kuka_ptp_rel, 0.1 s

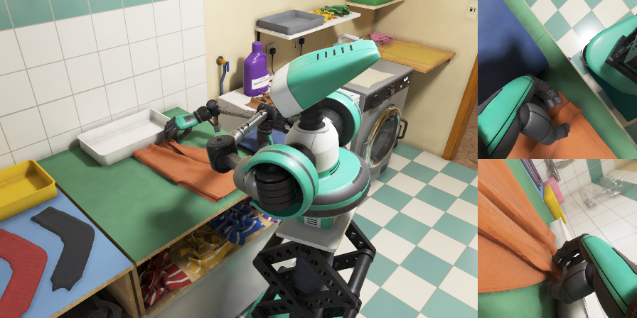R joints 61 31 -43 50 110 -47 -95, 718 -197 902, 54 23 -81, 27 86 43, 35, tips 15 22 124, 21 72 125, 4 72 125, -13 72 121, -27 74 109. L joints 83 -24 -89 71 73 -96 -12, 306 -199 904, 22 64 -74, 18 72 67, 36, tips 15 -22 124, 21 -72 125, 4 -72 125, -12 -72 122, -27 -74 110. Torso joints 257. Base. Camera -268 961 1791, 41 -72 -55, -87 -49 0

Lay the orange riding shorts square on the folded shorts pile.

R: PTP_REL {A1 -0.09, A2 1.52, A3 -0.21, A4 2.26, A5 -0.38, A6 -0.16, A7 1.91}
L: PTP_REL {A1 1.31, A2 0.69, A3 0.70, A4 1.18, A5 1.14, A6 -0.69, A7 0.35}
L: GRIP(35.9)
